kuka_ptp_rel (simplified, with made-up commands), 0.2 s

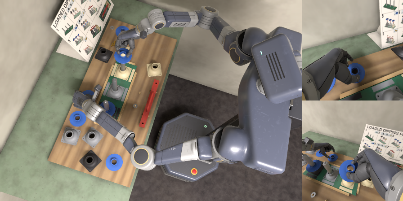R joints 46 66 -69 90 63 -63 46, 589 -121 238, -1 50 -87, 100 1 0, 18, tips 15 23 124, 15 67 125, 7 45 63, -10 43 57, -22 42 51. L joints 20 69 -91 40 94 -28 21, 715 82 71, 0 -50 -87, -100 -1 0, 35, tips 15 -13 124, 15 -81 125, 6 -44 74, -10 -40 66, -21 -40 59. Torso joints 673. Base. Camera 378 457 1343, 1 -34 -94, -95 -30 10

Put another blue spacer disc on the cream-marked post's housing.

R: PTP_REL {A1 0.05, A2 -0.51, A3 -0.28, A4 0.03, A5 -0.44, A6 0.32, A7 -0.06}
R: GRIP(2.4)
